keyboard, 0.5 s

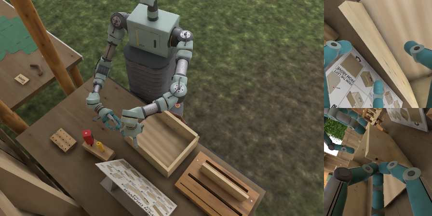R -240 1262 628, 74 9 -67, -7 100 6, 1, tips 0 -8 145, 8 5 146, -8 5 146. L -135 1209 537, 0 100 0, 69 0 73, 90, tips 0 53 146, 46 -26 147, -46 -26 147. Base. Camera 2141, 2 86 52, 100 -2 0

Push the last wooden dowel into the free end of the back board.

R> a1 x1 L> a3 f11 s3 x15 thumb 0 -11 -1 index -8 5 0 middle 8 4 0
